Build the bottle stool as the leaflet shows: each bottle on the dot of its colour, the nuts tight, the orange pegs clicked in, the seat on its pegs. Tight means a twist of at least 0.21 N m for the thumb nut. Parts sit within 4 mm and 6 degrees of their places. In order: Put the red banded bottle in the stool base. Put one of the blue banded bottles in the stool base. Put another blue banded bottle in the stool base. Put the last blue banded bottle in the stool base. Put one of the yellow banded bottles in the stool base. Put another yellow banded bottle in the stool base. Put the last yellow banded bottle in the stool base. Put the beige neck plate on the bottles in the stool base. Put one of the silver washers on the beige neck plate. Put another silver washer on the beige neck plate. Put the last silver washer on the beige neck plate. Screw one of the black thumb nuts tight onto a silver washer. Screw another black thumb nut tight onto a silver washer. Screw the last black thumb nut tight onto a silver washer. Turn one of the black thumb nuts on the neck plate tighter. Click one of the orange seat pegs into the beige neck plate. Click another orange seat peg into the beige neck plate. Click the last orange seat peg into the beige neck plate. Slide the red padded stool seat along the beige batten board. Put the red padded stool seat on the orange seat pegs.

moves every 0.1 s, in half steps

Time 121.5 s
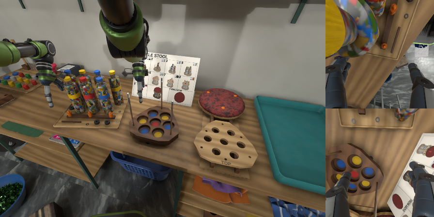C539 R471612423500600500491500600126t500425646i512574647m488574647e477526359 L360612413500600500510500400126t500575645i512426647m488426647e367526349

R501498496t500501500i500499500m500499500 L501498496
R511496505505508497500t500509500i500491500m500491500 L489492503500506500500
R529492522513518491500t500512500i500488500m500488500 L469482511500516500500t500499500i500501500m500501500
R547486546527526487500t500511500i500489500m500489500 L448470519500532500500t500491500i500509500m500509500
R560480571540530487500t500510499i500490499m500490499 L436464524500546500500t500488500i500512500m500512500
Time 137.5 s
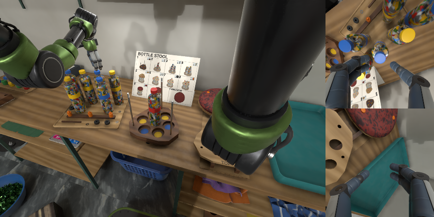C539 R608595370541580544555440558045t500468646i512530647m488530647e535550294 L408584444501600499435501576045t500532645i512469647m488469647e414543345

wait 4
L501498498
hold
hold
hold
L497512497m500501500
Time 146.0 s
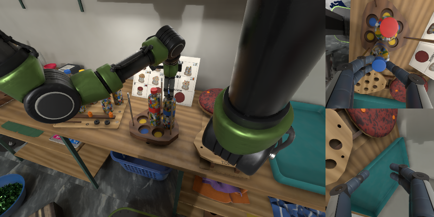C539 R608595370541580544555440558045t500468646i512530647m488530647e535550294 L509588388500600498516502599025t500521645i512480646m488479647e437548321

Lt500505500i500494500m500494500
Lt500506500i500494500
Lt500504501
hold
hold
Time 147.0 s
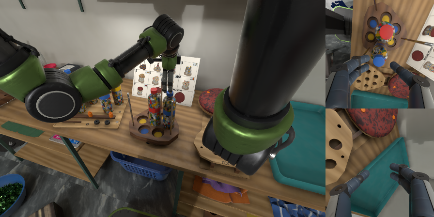C539 R608595370541580544555440558045t500468646i512530647m488530647e535550294 L506580388501600498514501599045t500532645i512470646m488469646e437548322

L425474525500482500500
L401488534500476500500
L385494542502472501500
L376498543501470503500
L371498544501470503500
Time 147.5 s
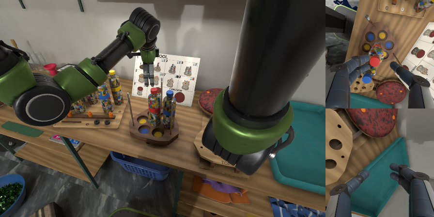C539 R608595370541580544555440558045t500468646i512530647m488530647e535550294 L484578397501600499495501600046t500532645i512469646m488469646e429550321

L371500544502468501500
L371500546502468501500
L371500546502468501500
L371500546501468503500
L371500546499468502500
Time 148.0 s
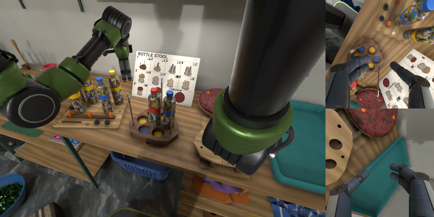C539 R608595370541580544555440558045t500468646i512530647m488530647e535550294 L456578408501600500471501596046t500532645i512469646m488469646e421551320

L371498546499468502500
L371498546502468501500
L373500546502466501500
L378502544501468503500
L388506539499470502500
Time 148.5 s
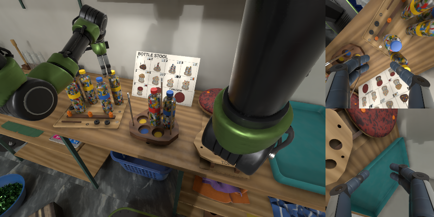C539 R608595370541580544555440558045t500468646i512530647m488530647e535550294 L428578418501600500448501586046t500532645i512469646m488469646e417551323

L410516529499476502500
L437528520500484500500
L465528510502492501500
L484518504
hold
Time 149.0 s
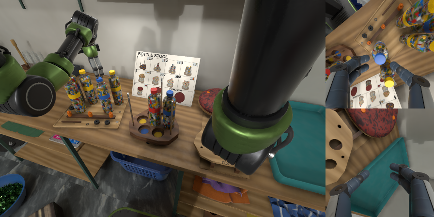C539 R608595370541580544555440558045t500468646i512530647m488530647e535550294 L418583422501600500440501580046t500532645i512469646m488469646e414550326

hold
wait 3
L501498498
hold
hold
hold
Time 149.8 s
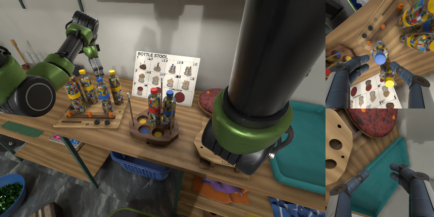C539 R608595370541580544555440558045t500468646i512530647m488530647e535550294 L418583422501600500440500580046t500532645i512469646m488469646e414550325

L497516501
L497532503t500494499i500505499m500505499
L497542501t500498500i500502500m500502500
L498538499t500491498i500507499m500507499
L499526497t500501501i500499501m500500501
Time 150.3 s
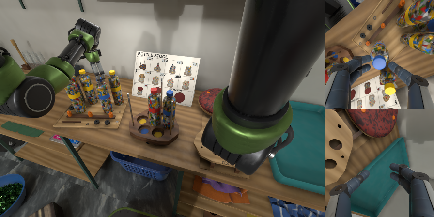C539 R608595370541580544555440558045t500468646i512530647m488530647e535550294 L418590423501600500440501580036t500526644i512474646m488473646e414551325

hold
Lt500504501
Lt500496500i500504500m500504500
Lt500488500i500512500m500513500
Lt500488500i500512500
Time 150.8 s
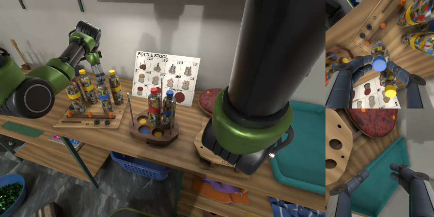C539 R608595370541580544555440558045t500468646i512530647m488530647e535550294 L418591423501600500440500580027t500522646i512478647m488479647e414551324

Lt500492497i500507498m500507498
Lt500481491i500515494m500515494
Lt500470483i500523489m500523489
L498494499t500469483i500525489m500525489
L498480499t500470484i500526489m500526489
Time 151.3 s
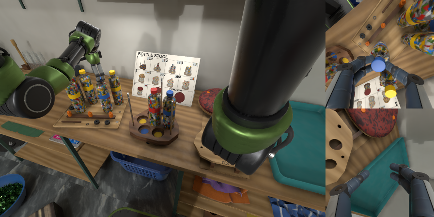C539 R608595370541580544555440558045t500468646i512530647m488530647e535550294 L418591423501600500440500580020t500518643i512481646m488481646e414551324

L498462499500500500500t500471485
L499442497498500499500m500526488
L499432497
L498434499
L499448497498500499500
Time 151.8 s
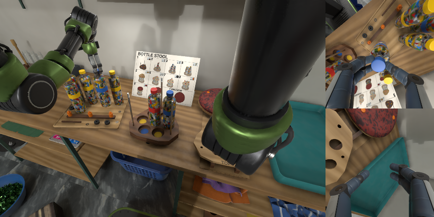C539 R608595370541580544555440558045t500468646i512530647m488530647e535550294 L418579423501600499440501580020t500518643i512481646m488481646e415550327

L499468497
hold
hold
hold
L511496478500504500500
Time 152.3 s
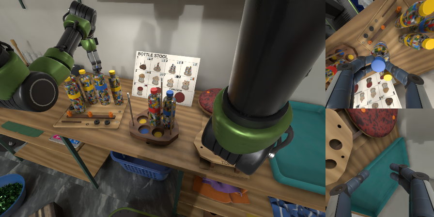C539 R608595370541580544555440558045t500468646i512530647m488530647e535550294 L418576423501600498440502580020t500518643i512481646m488481646e415550329

L524496455500506500500
L541498427501512498500
L554498408501516498500
L562498396500520500500
L565500390500522500500
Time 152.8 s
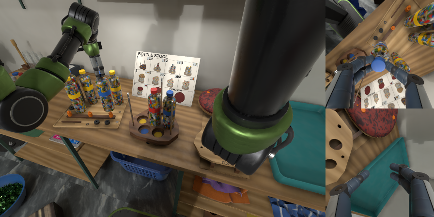C539 R608595370541580544555440558045t500468646i512530647m488530647e535550294 L428576405501600499450501586020t500518643i512481646m488481646e414552316

L569502392498526499500t500472486i500526488
L572504395498528499500
L576504398498532499500
L581504401498536499500
L589504410499538497500
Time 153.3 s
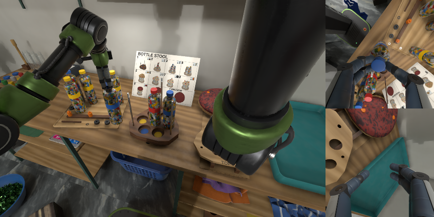C539 R608595370541580544555440558045t500468646i512530647m488530647e535550294 L445577383500600498471502596020t500518643i512481646m488481646e409553299

L598504421499540497500
L599504445499538497500
L599504470499534497500
L599504499499526497500
L595506523501520498500
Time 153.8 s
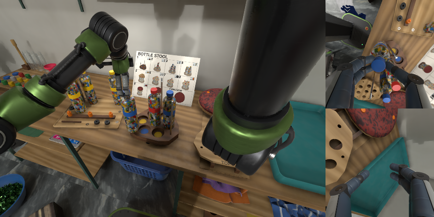C539 R608595370541580544555440558045t500468646i512530647m488530647e535550294 L467578375500600498496502600020t500518643i512481646m488481646e409553301

L580510533501512498500
L559516533501508498500
L535526521
L515534511
L503538503
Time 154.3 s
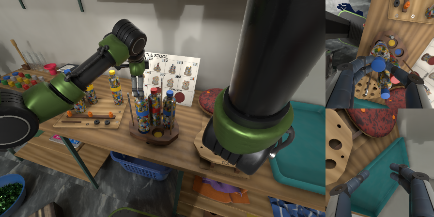C539 R608595370541580544555440558045t500468646i512530647m488530647e535550294 L477584380500600498501502600020t500518643i512481646m488481646e416553308

L498536499
L497528497500500500500
Lt500471485i500525489m500525489
hold
hold
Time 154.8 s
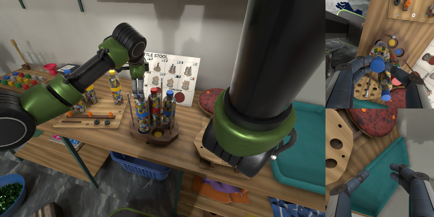C539 R608594369541580544555440558045t500468646i512530647m488530647e535550294 L478585380501600499501501600019t500516642i512479645m488480646e416553307

hold
L496512501
L496498501
L496486501
L496476499
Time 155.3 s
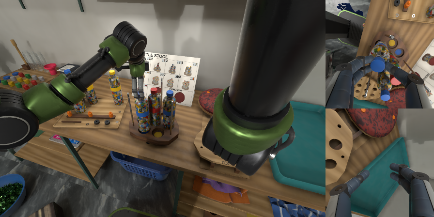C539 R608595370541580544555440558045t500468646i512530647m488530647e535550294 L477584381500600498501502600020t500517642i512479645m488480646e416553308

L497476497
L497482495
hold
hold
hold
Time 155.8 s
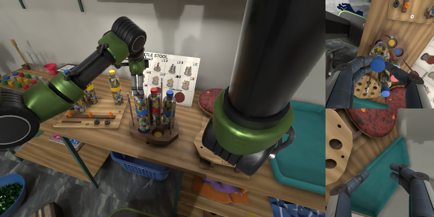C539 R608595370541580544555440558045t500468646i512530647m488530647e535550294 L477582380500600498501502600020t500517643i512480645m488480646e416553308

hold
hold
hold
hold
hold
hold
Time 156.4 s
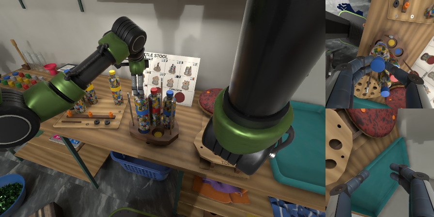C539 R608595370541580544555440558045t500468646i512530647m488530647e535550294 L477582380500600498501502600020t500517643i512480645m488480646e417553308

hold
L496498499
hold
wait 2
L497506491
L496514484
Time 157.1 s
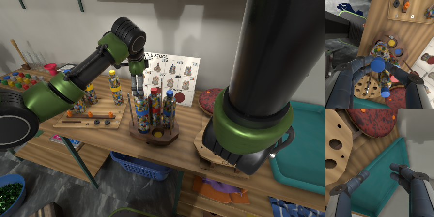C539 R608595370541580544555440558045t500468646i512530647m488530647e535550294 L477582380500600498501502600020t500517643i512480645m488480646e416553308

L496522486
L497526491
L497528497
L498526499
L498516499
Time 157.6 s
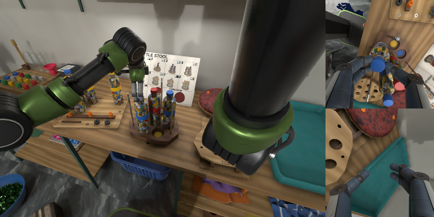C539 R608595370541580544555440558045t500468646i512530647m488530647e535550294 L477588379500600498501502600020t500517643i512480645m488480646e414553306

hold
L497500497
L497500497
hold
L498502499t500478490i500520493m500520493
Lt500492497i500507498m500507498
Lt500501500i500499500m500499500
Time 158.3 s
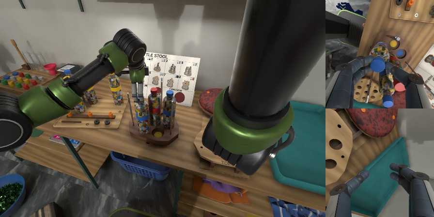C539 R608595370541580544555440558045t500468646i512530647m488530647e535550294 L477589379500600498501502600020t500517643i512479646m488480646e414553306

L497502497t500502500i500498500m500498500
Lt500503500i500497500m500497500
Lt500503500i500497500m500497500
hold
Li500499500
